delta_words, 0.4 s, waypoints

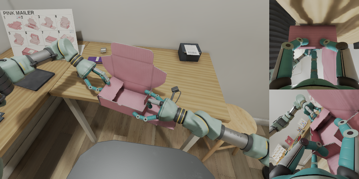R 28 448 340, -88 3 48, 11 98 14, 91, tips 0 27 98, 63 30 149, -55 33 149. L -146 468 451, 70 65 -29, 3 38 93, 38, tips 0 27 147, 23 -13 146, -24 -14 147. Base. Head 8 48. Camera 1339, 0 75 67, 100 0 0

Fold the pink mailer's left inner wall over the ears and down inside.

R right 1 down 7 away 1 tipnear 2 open 5t500500500i502516497m503500500 L right 3 down 7 near 4 tipaway 2 tipleft 4 open 1t500500500i501499500m501501500 B500500500
